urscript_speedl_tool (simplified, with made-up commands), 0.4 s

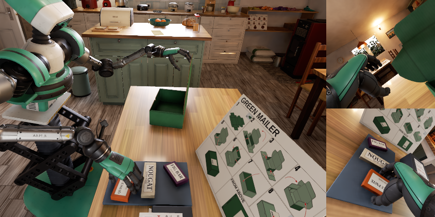R -112 575 459, 0 100 0, 99 0 -14, 68, tips 15 5 124, 21 88 125, 4 88 125, -13 88 122, -28 90 109. L 130 400 1136, 68 70 -22, -68 71 19, 65, tips 15 -6 124, 21 -87 126, 4 -87 125, -12 -87 122, -27 -88 110. Base. Camera 1400, 1 52 85, 100 -3 0

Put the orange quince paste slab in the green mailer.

right: speedl(in_tool([0.000, 0.000, 0.000, 0.00, 0.00, 0.00]), a=5)
right: rq_move(111)
right: set_thumb([0.000, 0.018, 0.000])
right: set_index([0.000, -0.021, 0.000])
right: set_middle([0.000, -0.022, 0.000])
right: set_ring([0.000, -0.022, 0.000])
right: set_little([0.001, -0.024, 0.001])
left: speedl(in_tool([0.000, 0.000, 0.000, 0.00, 0.00, 0.00]), a=5)
left: rq_move(81)
left: set_thumb([0.000, 0.000, 0.000])
left: set_index([0.000, 0.000, 0.000])
left: set_middle([0.000, 0.000, 0.000])
left: set_ring([0.000, 0.000, 0.000])
left: set_little([0.000, 0.000, 0.000])
set_base([0.000, 0.000, 0.000])
